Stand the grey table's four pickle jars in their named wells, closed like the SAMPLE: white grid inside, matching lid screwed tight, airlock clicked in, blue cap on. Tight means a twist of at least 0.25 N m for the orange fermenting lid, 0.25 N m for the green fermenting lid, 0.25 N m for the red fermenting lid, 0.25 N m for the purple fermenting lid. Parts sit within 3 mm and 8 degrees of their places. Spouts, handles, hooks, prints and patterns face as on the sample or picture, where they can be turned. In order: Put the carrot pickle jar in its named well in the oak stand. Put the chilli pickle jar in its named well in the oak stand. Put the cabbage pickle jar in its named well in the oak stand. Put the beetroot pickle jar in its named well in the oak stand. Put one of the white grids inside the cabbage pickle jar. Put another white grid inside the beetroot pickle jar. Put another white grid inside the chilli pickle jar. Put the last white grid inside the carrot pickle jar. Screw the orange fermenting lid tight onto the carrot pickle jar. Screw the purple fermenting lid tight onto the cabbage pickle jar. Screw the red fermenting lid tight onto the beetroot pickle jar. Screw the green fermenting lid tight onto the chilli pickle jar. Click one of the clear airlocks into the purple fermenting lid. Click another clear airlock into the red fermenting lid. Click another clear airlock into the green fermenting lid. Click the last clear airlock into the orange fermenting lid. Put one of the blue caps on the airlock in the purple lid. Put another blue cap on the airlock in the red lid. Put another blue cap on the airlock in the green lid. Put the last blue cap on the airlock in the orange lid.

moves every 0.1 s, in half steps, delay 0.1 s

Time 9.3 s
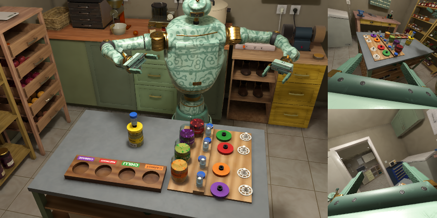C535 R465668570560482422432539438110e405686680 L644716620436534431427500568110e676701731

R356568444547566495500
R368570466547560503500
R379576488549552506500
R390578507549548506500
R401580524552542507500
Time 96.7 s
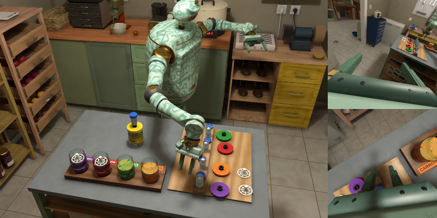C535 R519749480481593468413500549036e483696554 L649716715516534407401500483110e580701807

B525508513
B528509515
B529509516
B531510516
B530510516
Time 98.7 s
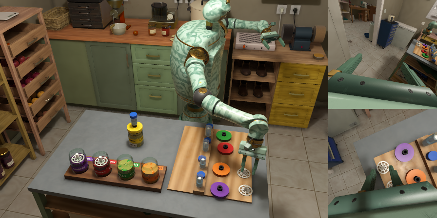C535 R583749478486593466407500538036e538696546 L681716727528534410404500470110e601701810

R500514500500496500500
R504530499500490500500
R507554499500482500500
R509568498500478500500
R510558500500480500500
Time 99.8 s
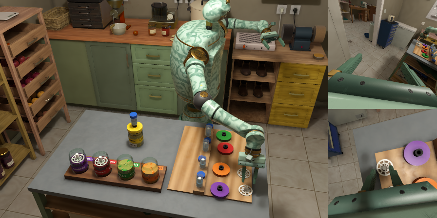C535 R586765477492593463402500520036e538701547 L681716727528534410404500470110e601701810

hold
R495508497502500499500
R489518493
R489534493500500497500
R495542497
R499534498
R500520500
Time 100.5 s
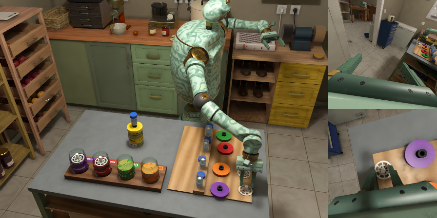C535 R584772476494593464402502520036e540705548 L681716727528534410404500470110e601701810

R498508501
hold
hold
R501500502500500500464
hold
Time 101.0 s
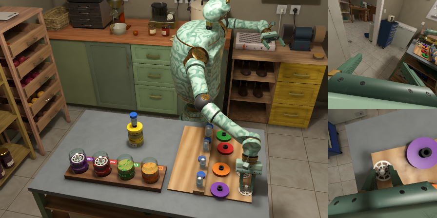C535 R584774476494593463402502521021e540705548 L681716727528534410404500470110e601701810

hold
hold
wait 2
R500488500
R496474501
R478460502500506500500
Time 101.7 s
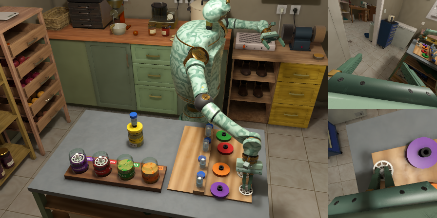C535 R585772476494593463402502520012e539704548 L681716727528534410404500470110e601701810

R455450505500514500500
R432446512501520502500
R416444514501524502500
R407442516501526502500
R407442516501526502500
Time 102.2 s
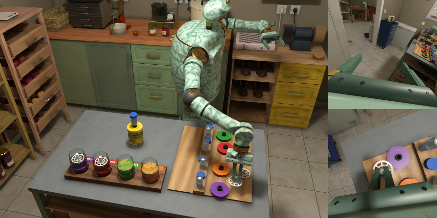C535 R567758479487593465407501537012e522695547 L681716727528534410404500470110e601701810

R407442516501528502500
R406446518501528502500
R403450517501528502500
R400456517501528502500
R399462518500528500500e439466527
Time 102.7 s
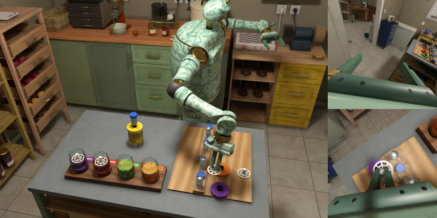C535 R540744484477593470421500561012e504684552 L681716727528534410404500470110e601701810

R397470520500528500500
R394478519501530502500
R392484519501528502500
R394490519500526500500
R393494521500526500500e455474537
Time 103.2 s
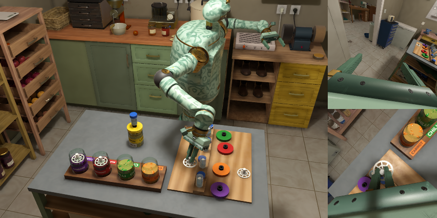C535 R512739490471593477438500579012e490675560 L681716727528534410404500470110e601701810

R393498521500528500500e461486532
R396500521500528500500
R396500521501526502500
R393500521501526502500
R393502521500526500500
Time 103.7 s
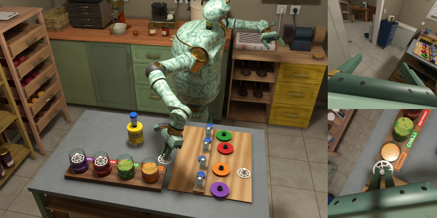C535 R487740495466593484457500590012e481671569 L681716727528534410404500470110e601702810

R396502521500526500500e476500525
R398502521500526500500e480504519
R396502521498528501500e483506517
R400502520498526501500
R411502518501522502500
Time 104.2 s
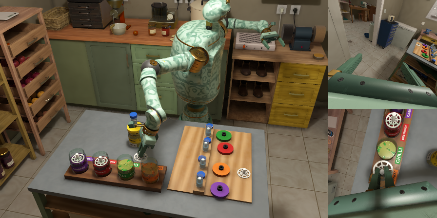C535 R457741501464593493482500598012e476672574 L681716727528534410404500470110e601702810

R438502512501516502500
R462502508498510501500
R483500504
hold
hold
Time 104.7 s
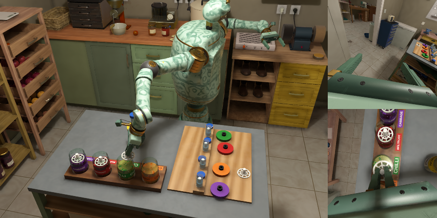C535 R450742502463593495489500599012e475673575 L681716727528534410404500470110e601702810

hold
hold
hold
R502500499
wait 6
R489504499502500499500
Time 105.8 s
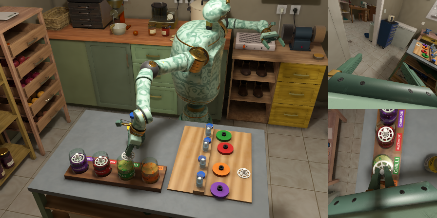C535 R450742502463593495488500599012e475673574 L681716727528534410404500470110e601702810

R479508496
R478514495500500497500
R482516497
R489516499
R496518501
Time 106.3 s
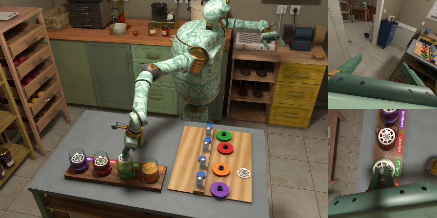C535 R446745501464593496488500599012e476677573 L681716727528534410404500470110e601702810

R500522500
R500526500
R500528500
R498530501
R498528501
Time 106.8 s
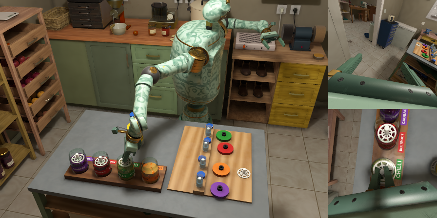C535 R446753501464593496488500599012e476680572 L681716727528534410404500470110e601702810

R500524500
hold
R500504500
hold
hold
R500502500500500500512
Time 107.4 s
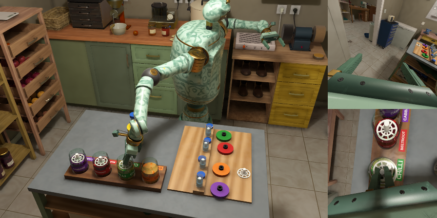C535 R446755501464593496488500599012e477681571 L681716727528534410404500470110e601702810

hold
hold
hold
R498494501
R498486501
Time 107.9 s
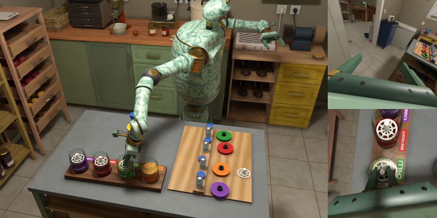C535 R446755501464593496488500599024e477681571 L681716727528534410404500470110e601702810

R500476500
R500468500
R517464499502500499500
R547464500502500496500
R578472501501500494503
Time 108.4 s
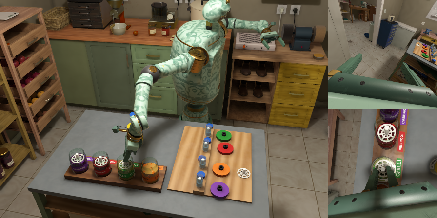C535 R452747501466594496488500599025e476676572 L681716727528534410404500470110e601702810

R601484503501500494500
R613496503502500493500
R617504500502500490500e514492486
R617508500502500490500e516500485
R618510502501500489500
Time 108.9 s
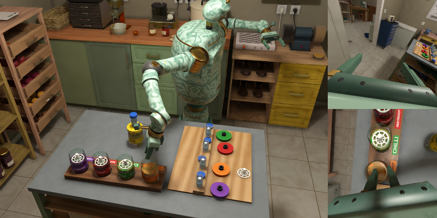C535 R479746501471596497488500599027e479672570 L681716727528534410404500470110e601701810

R616512503502500490503
R618512502502500490500
R615512502501498492500
R613512503501498492500
R613512503501500489500e533522471
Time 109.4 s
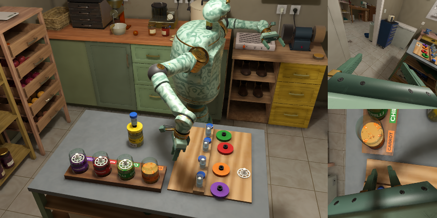C535 R509748502479598498487499599030e487673563 L681716727528534410404500470110e601701810

R615510502501500489500e537530467
R617510500501500492503
R615512502501500492500
R612512501501500492500
R615510502501500492500
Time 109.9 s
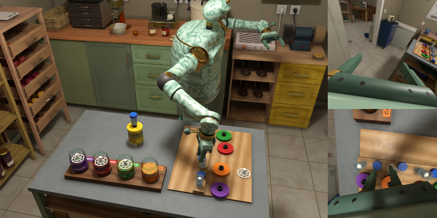C535 R540751502487599499487499599033e499681554 L681716727528534410404500470110e601701810

R615512502501498492500
R615516502500498490500
R613522503500500490503
R612530504501500489500
R603538503501500492500
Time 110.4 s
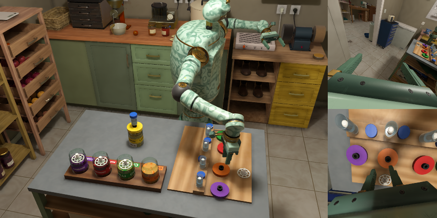C535 R573757503496600500487499599036e517692548 L681716727528534410404500470110e601701810

R595544502501498492500
R577540502499498493500
R552530501
R526516500499500496500
R510506500
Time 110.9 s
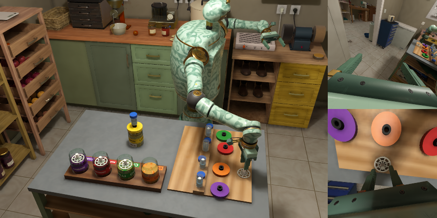C535 R588765503500600501486499599036e531700547 L681716727528534410404500470110e601701810

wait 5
R497500500
hold
hold
R498498501
hold
hold
